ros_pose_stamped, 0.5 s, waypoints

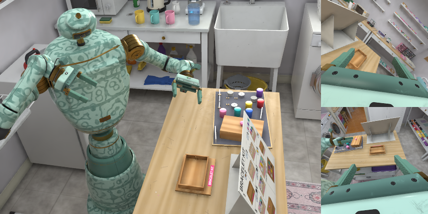R 350 -98 1288, 53 65 -55, 80 -60 6, 110. L 418 308 1122, 85 -51 -14, -41 -81 42, 110. Base. Camera 1455 -333 2013, -71 35 -61, 49 87 -8
right_pose: {position: {x: 0.3502, y: -0.0975, z: 1.2875}, orientation: {x: -0.782, y: -0.406, z: -0.434, w: 0.187}}
right_gripper: {position: 0.1100}
left_pose: {position: {x: 0.4179, y: 0.3078, z: 1.1222}, orientation: {x: 0.754, y: -0.038, z: 0.578, w: 0.310}}
left_gripper: {position: 0.1100}
base: {forward: 0.0000, left: 0.0000, turn_left: 0.000}

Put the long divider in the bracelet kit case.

right_pose: {position: {x: 0.3506, y: -0.0981, z: 1.2874}, orientation: {x: -0.782, y: -0.405, z: -0.434, w: 0.188}}
left_pose: {position: {x: 0.4181, y: 0.3072, z: 1.1223}, orientation: {x: 0.754, y: -0.039, z: 0.578, w: 0.309}}
base: {forward: -0.0219, left: 0.0491, turn_left: -0.069}
